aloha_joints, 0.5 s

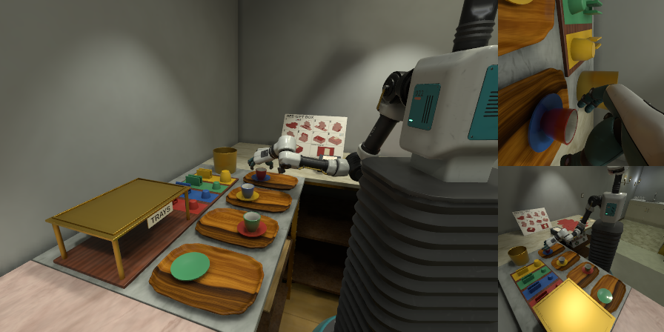R joints 3 22 100 -25 -67 -3, 454 -493 72, -6 -73 -69, 100 -8 0, 76, tips 15 1 125, 24 92 126, 6 92 126, -10 41 66, -22 39 60. Torso joints 378. Base. Camera 523 582 445, -1 -95 -32, -100 0 2
[0.059, 0.384, 1.747, -0.431, -1.166, -0.045, 0.79, 0.015, 0.001, 0.125, 0.024, 0.092, 0.126, 0.006, 0.092, 0.126, -0.010, 0.041, 0.066, -0.022, 0.039, 0.060, 0.378, 0.000, 0.000, 0.000]

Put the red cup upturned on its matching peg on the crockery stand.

[0.047, 0.355, 1.661, -0.482, -1.078, 0.003, 0.79, 0.015, 0.001, 0.125, 0.024, 0.092, 0.126, 0.006, 0.092, 0.126, -0.010, 0.041, 0.065, -0.021, 0.039, 0.060, 0.378, 0.000, 0.000, 0.000]
